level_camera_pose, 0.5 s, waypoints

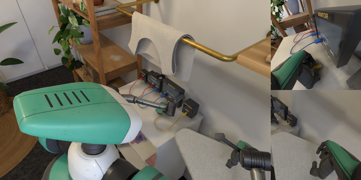R 357 666 361, -11 99 10, 67 0 74, 15, tips 17 25 106, 17 68 108, 7 43 74, -10 40 66, -21 39 59. L 187 872 797, 33 91 23, 59 -1 -81, 1, tips 18 -35 106, 19 -57 107, 6 -44 69, -10 -40 61, -21 -40 55. Base. Camera 868, -1 65 76, 100 2 0
R589666340489599510567500574015t500500500i500500500m500500500r500500500l500500500 L547718449533591523559499419001t500500500i500500500m500500500r500500500l500500500 B500500500

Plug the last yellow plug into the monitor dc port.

Ri499500500m500500499l501500500 L546716449533591523559499419000t501495498i501505498m500500495r500499496l500499497
